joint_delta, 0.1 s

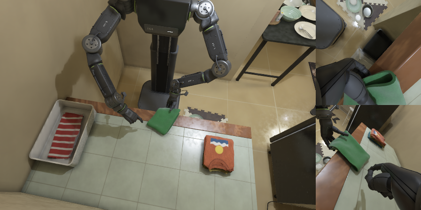R joints 76 25 -108 64 120 -36 -52, 582 -75 942, -1 -2 -100, 31 95 -3, 0, tips 28 66 79, 24 92 102, 4 34 54, -9 31 50, -19 31 46. L joints 53 36 -117 100 -7 -60 -69, 451 141 845, 97 -10 -21, 20 -2 98, 65, tips 8 24 96, 18 -54 106, 4 -53 105, -11 -97 100, -26 -92 83. Torso joints 875. Base. Camera 957 122 1909, -46 -7 -89, -18 98 2

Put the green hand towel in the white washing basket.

Rt500500500i500500500m500500500r500500500l500500500 L506505501514506493494500t500500500i500499500m500500500r500500500l500500500 B500500500
